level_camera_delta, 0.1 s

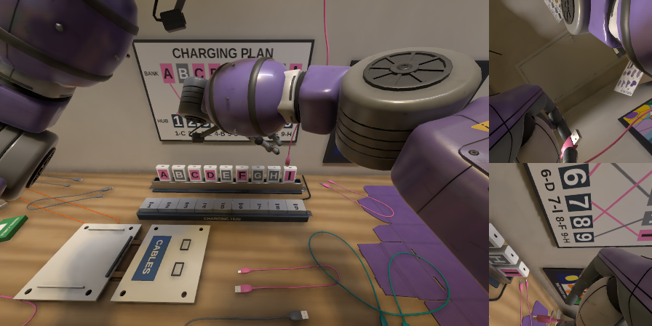R 84 209 408, 74 64 -20, 34 -10 93, 12, tips 15 27 124, 16 66 125, 6 43 74, -10 40 66. L 92 -88 341, 61 5 79, -79 0 61, 4, tips 17 -34 107, 18 -60 107, 6 -45 63, -10 -43 56. Base. Head 0 33. Camera 441, 0 54 84, 100 0 0

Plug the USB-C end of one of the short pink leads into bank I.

R513517499502503499495t500503499i500499500m500500500r500500500 L500500500500500500496t500495498i500504498m500500500r500501500 B500500500
